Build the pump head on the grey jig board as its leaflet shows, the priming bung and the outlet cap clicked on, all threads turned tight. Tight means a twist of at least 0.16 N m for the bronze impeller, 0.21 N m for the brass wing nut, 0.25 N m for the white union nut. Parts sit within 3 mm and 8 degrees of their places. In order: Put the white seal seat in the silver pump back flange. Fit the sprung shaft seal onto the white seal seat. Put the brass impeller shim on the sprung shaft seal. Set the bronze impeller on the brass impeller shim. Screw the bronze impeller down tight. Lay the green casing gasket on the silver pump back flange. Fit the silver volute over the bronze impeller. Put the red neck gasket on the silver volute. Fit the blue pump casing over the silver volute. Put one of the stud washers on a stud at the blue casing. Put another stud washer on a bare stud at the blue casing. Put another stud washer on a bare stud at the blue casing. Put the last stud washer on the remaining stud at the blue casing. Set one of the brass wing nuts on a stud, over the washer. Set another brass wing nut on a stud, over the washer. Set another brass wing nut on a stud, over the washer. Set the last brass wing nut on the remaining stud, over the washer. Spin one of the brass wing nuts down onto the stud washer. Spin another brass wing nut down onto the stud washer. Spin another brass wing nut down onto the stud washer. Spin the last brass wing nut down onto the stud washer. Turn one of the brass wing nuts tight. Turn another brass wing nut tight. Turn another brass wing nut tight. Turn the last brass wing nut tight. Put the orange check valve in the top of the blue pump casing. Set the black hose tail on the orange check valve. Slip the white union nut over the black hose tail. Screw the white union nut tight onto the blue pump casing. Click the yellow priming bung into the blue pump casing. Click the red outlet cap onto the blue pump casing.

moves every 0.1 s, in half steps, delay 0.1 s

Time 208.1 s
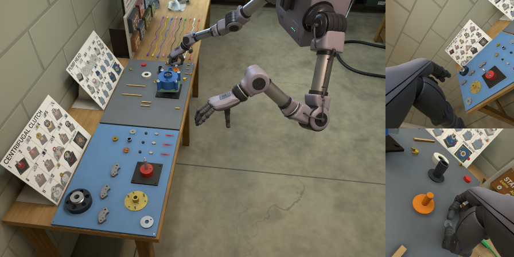C544 R473802707500600501400500497004t515532608i522559609m505544565r488542558l473539552e558711677 L517705468479594475598521496096t515512623i526395624m505394625r484394622l460398603e615713482

R500448498
R502434484498498500500
R501430463
R500438436500496500500
R503452414500494500500
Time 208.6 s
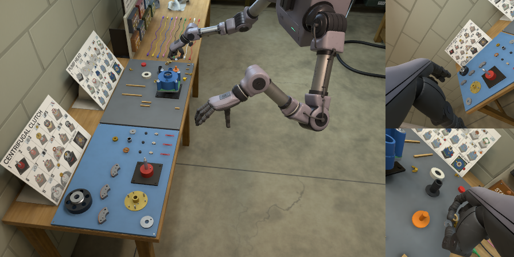C544 R473787702500600501400500496004t515532608i522559609m505544565r488542558l473539552e571715683 L516705468479594475598521496096t515512623i526395624m505394625r484394622l460398603e615713482

R504460398498492500500
R504464396498492500500
R502466395498494500500
R503464393498494500500
R502464395498492500500
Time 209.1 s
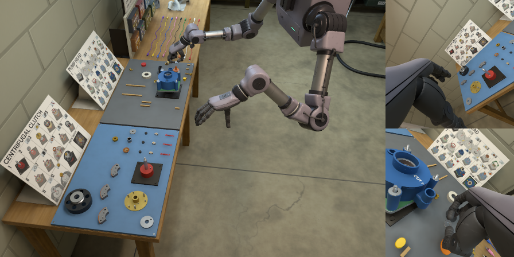C544 R474776674500600500401500490004t515532608i522559609m505544565r488542558l473539552e579721676 L517705468479594475598521496096t515512623i526395624m505394625r484394622l460398603e615713482

R502464395500492500500
R503464393500492500500
R503464393498492500500
R504466398499494498500
R503468402500494498500
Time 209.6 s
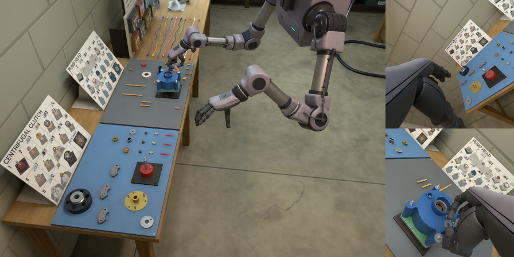C544 R475766645500600500402500483004t515532608i522559609m505544565r488542558l473539552e579727656 L517705468479594475598521496096t515512623i526395624m505394625r484394622l460398603e615713482

R502480414500494500500
R501500432500494500500
R502526459
R501542480
R501540494
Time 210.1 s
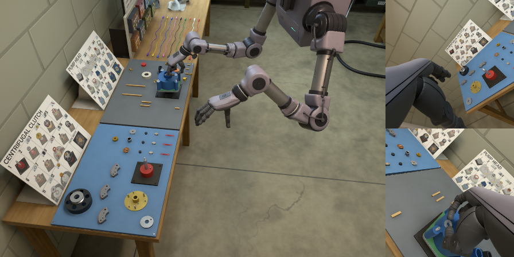C544 R475766627500600500402500479004t515532608i522559609m505544565r488542558l473539552e578728637 L516705468479594475598521496096t515512623i526395624m505394625r484394622l460398603e615713482

R500528500
R500514502
R501504502t502504499i500496499l500501500
hold
R500500500
